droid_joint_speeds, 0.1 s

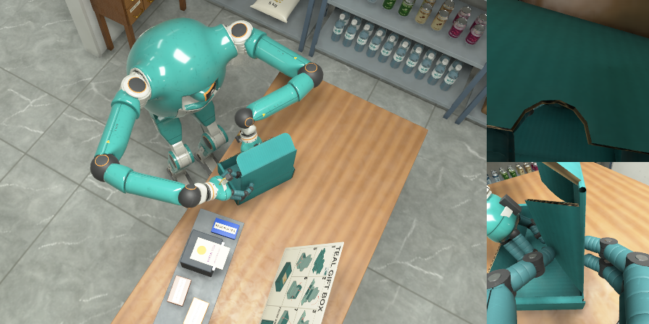R joints 104 74 -66 89 145 -55 30, 578 -87 144, 7 87 -48, 100 -8 -1, 29, tips 0 -23 144, 12 23 146, -12 24 146. L joints 117 47 -77 115 67 -86 11, 519 16 23, 48 -4 -88, -8 99 -9, 42, tips 0 30 146, 12 -30 147, -12 -29 147. Torso joints 381. Base. Camera 1065 -498 1572, -35 28 -89, 57 82 4

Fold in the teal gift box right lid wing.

[-0.11, 0.15, 0.08, 0.03, 0.06, -0.10, -0.10, 0.58, 0.000, -0.060, -0.002, 0.000, 0.032, 0.002, 0.000, 0.033, 0.003, 0.00, 0.00, 0.00, 0.00, 0.00, 0.00, 0.00, 0.64, 0.000, 0.000, 0.000, 0.000, 0.000, 0.000, 0.000, 0.000, 0.000, 0.000, 0.000, 0.000, 0.00]
